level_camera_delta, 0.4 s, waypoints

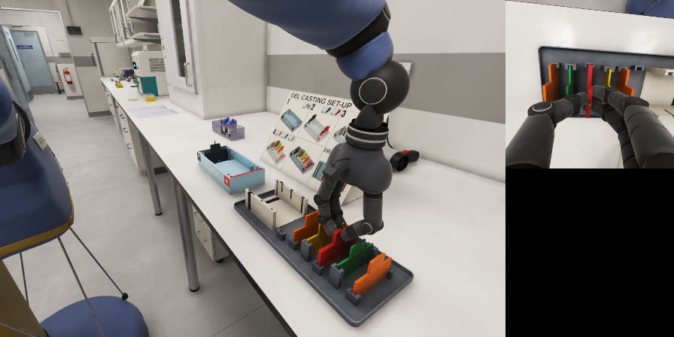R 173 307 383, -4 100 5, -53 -6 84, 2, tips 0 -13 176, 15 11 178, -15 11 178. Base. Camera 397, 0 42 91, 100 1 0

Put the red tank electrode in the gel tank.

R496432508500500500498t500517492i500487494m500487494 B500500500
